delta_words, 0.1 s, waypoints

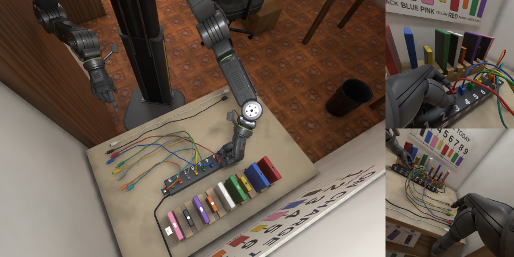R -265 617 402, 21 95 -21, 25 -26 -93, 60, tips 13 -11 103, 13 88 104, 5 36 63, -9 33 56, -18 33 50. L 98 697 209, -70 68 -21, -30 -1 95, 4, tips 13 -28 104, 13 -52 105, 5 -38 53, -9 -36 48, -19 -35 43. Base. Camera 759, 1 90 43, 100 -1 0

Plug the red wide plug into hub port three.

R near 1 cw 1 open 1t500500500i501501500m501500500r500500500l500500500 L down 3 near 1 tipaway 0 close 4t501484495i503516494m500500501r500500500l500500500 B500500500
